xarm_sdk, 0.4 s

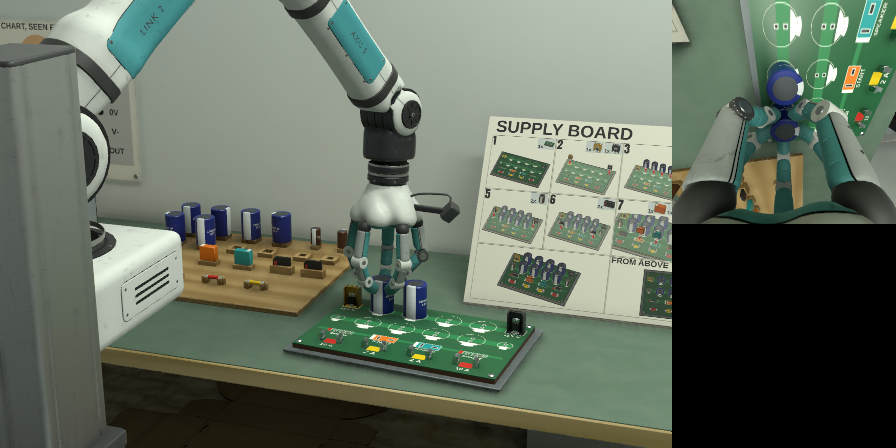R 546 -225 59, -9 2 -100, -51 86 6, 27, tips 0 -20 144, 20 -6 145, 13 18 145, -14 18 145, -20 -6 145. Base. Camera -863 -683 607, 89 34 -30, 35 -94 -1
arm.set_servo_cartesian([545.6, -225.3, 59.2, 176.5, -3.8, -149.3])
arm.set_gripper_position(147)
arm.move_thumb(0.0, -20.1, 143.8)
arm.move_index(20.0, -6.2, 145.2)
arm.move_middle(13.5, 17.8, 145.0)
arm.move_ring(-13.6, 17.8, 145.1)
arm.move_little(-20.1, -6.3, 144.6)
base.move(0.0, 0.0, 0.0)

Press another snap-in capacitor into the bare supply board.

arm.set_servo_cartesian([545.2, -225.2, 59.5, 176.7, -3.8, -149.3])
arm.set_gripper_position(105)
arm.move_thumb(0.0, -20.3, 143.9)
arm.move_index(19.6, -6.3, 145.8)
arm.move_middle(13.5, 17.3, 145.6)
arm.move_ring(-13.7, 17.3, 145.7)
arm.move_little(-19.7, -5.9, 144.8)
base.move(-0.1, 0.0, 0.0)
